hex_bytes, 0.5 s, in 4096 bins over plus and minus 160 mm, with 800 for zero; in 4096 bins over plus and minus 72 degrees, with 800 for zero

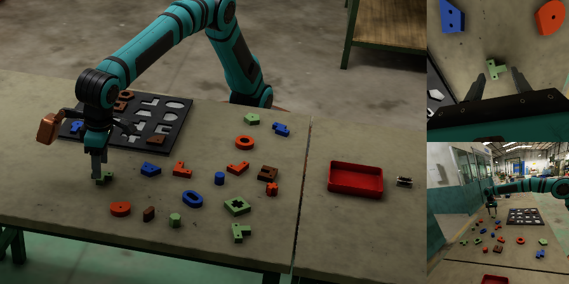R -226 993 1375, -1 100 1, -10 1 -99, 56. Camera 1040, 3 55 84, 100 -6 0

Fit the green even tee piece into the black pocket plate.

8118018AE8018017F17D5
